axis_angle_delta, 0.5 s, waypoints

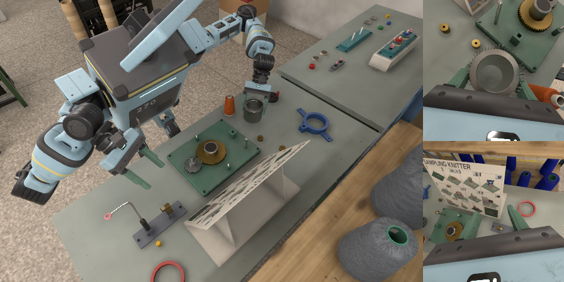R 531 -243 1175, 63 31 -71, 44 -90 0, 60. L 393 315 929, 30 -54 -78, -87 -49 0, 84. Base. Camera 912 -336 1750, -49 38 -78, 66 75 -4

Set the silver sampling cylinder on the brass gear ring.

right position: -0.1 0.0 0.0
left position: -0.1 0.1 1.5; rotation: -0.46 -0.63 -0.62 0.9; gripper: 7.4
base: 0.0 0.0 0.0
